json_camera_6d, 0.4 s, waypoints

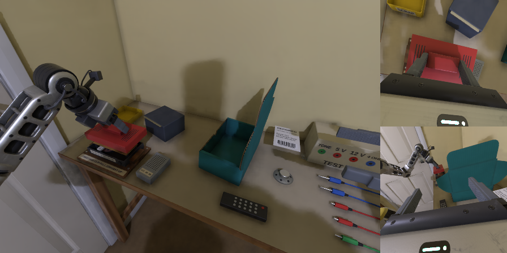R 279 43 311, -86 -23 46, 51 -49 71, 110. L -235 -1 548, 20 44 87, 91 24 -33, 71. Base. Head 26 36. Camera 446, 0 -81 -59
{"right": {"position": [0.279, 0.043, 0.311], "rotation": [-0.066, -0.842, -0.535, 0.513, -0.488, 0.706], "gripper": 0.110}, "left": {"position": [-0.235, -0.001, 0.548], "rotation": [0.355, -0.864, 0.358, 0.914, 0.239, -0.329], "gripper": 0.071}, "base": [0.000, 0.000, 0.000], "head": [0.455, 0.628]}

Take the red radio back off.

{"right": {"position": [0.279, 0.043, 0.311], "rotation": [-0.066, -0.842, -0.535, 0.513, -0.488, 0.706], "gripper": 0.110}, "left": {"position": [-0.098, 0.051, 0.485], "rotation": [0.356, -0.863, 0.359, 0.913, 0.239, -0.331], "gripper": 0.061}, "base": [0.000, 0.000, 0.000], "head": [0.455, 0.628]}
